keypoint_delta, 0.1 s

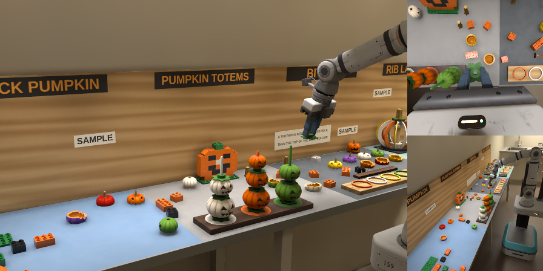R 356 306 1418, -18 94 28, 83 -1 56, 23. Base. Camera 1334, 0 22 98, 100 -1 0

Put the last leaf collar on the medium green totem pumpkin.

R465478458503500503496501497
